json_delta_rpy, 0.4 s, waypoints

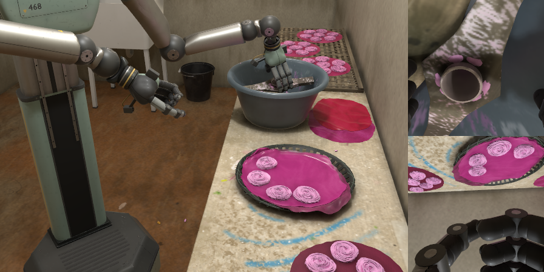R 523 171 275, 52 62 -59, -77 64 0, 0, tips 0 -1 145, 23 11 109, 0 12 109, -23 11 109. L 266 767 142, -10 30 -95, -96 23 17, 125, tips 0 71 145, 23 -68 147, 0 -71 146, -23 -71 146. Camera 1435 -361 798, -72 48 -49, 57 82 -2

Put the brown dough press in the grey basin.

{"right": {"position": {"x": 0.4, "y": -0.5, "z": -0.5}, "grip": 0.01, "thumb": {"thumb_x": 0.0, "thumb_y": -0.3, "thumb_z": 0.4}, "index": {"index_x": 0.0, "index_y": -0.3, "index_z": 0.6}, "middle": {"middle_x": 0.0, "middle_y": -0.1, "middle_z": 0.1}, "ring": {"ring_x": 0.0, "ring_y": -0.2, "ring_z": 0.6}}, "left": {"position": {"x": 1.9, "y": -1.2, "z": 6.0}, "rotation": {"roll": 0.0, "pitch": 0.1, "yaw": 0.0}, "thumb": {"thumb_x": 0.0, "thumb_y": 1.1, "thumb_z": -0.3}, "index": {"index_x": 0.0, "index_y": -8.4, "index_z": -2.5}, "middle": {"middle_x": 0.0, "middle_y": -0.3, "middle_z": 0.1}, "ring": {"ring_x": 0.0, "ring_y": 0.0, "ring_z": 0.1}}}
